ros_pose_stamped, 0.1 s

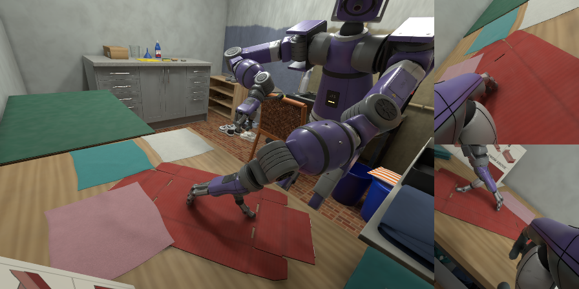R 414 -121 92, 17 4 -99, 95 26 17, 22, tips 17 21 106, 17 73 107, 6 44 74, -10 40 66. L 666 91 -2, 1 -1 -100, -60 80 -2, 96, tips 15 36 106, 21 -130 107, 4 -131 108, -13 -131 104. Base. Camera 934 393 406, -54 -70 -46, -81 57 8
right_pose: {position: {x: 0.4140, y: -0.1211, z: 0.0918}, orientation: {x: 0.606, y: 0.791, z: 0.068, w: 0.054}}
right_gripper: {position: 0.0221}
right_thumb: {thumb_x: 0.0166, thumb_y: 0.0211, thumb_z: 0.1065}
right_index: {index_x: 0.0167, index_y: 0.0727, index_z: 0.1073}
right_middle: {middle_x: 0.0060, middle_y: 0.0437, middle_z: 0.0741}
right_ring: {ring_x: -0.0098, ring_y: 0.0401, ring_z: 0.0661}
left_pose: {position: {x: 0.6657, y: 0.0912, z: -0.0021}, orientation: {x: -0.315, y: 0.949, z: -0.007, w: 0.004}}
left_gripper: {position: 0.0960}
left_thumb: {thumb_x: 0.0149, thumb_y: 0.0365, thumb_z: 0.1061}
left_index: {index_x: 0.0211, index_y: -0.1299, index_z: 0.1070}
left_middle: {middle_x: 0.0045, middle_y: -0.1307, middle_z: 0.1080}
left_ring: {ring_x: -0.0127, ring_y: -0.1308, ring_z: 0.1044}
base: {forward: 0.0000, left: 0.0000, turn_left: 0.000}

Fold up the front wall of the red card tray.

right_pose: {position: {x: 0.4142, y: -0.1208, z: 0.0920}, orientation: {x: 0.606, y: 0.791, z: 0.068, w: 0.054}}
right_gripper: {position: 0.0223}
right_thumb: {thumb_x: 0.0163, thumb_y: 0.0214, thumb_z: 0.1064}
right_index: {index_x: 0.0161, index_y: 0.0726, index_z: 0.1075}
right_middle: {middle_x: 0.0060, middle_y: 0.0437, middle_z: 0.0743}
right_ring: {ring_x: -0.0098, ring_y: 0.0404, ring_z: 0.0659}
left_pose: {position: {x: 0.6580, y: 0.0978, z: -0.0041}, orientation: {x: -0.312, y: 0.950, z: -0.008, w: 0.003}}
left_thumb: {thumb_x: 0.0145, thumb_y: 0.0366, thumb_z: 0.1065}
left_index: {index_x: 0.0210, index_y: -0.1294, index_z: 0.1074}
left_middle: {middle_x: 0.0047, middle_y: -0.1304, middle_z: 0.1083}
left_ring: {ring_x: -0.0126, ring_y: -0.1305, ring_z: 0.1048}
base: {forward: 0.0001, left: 0.0002, turn_left: 0.000}
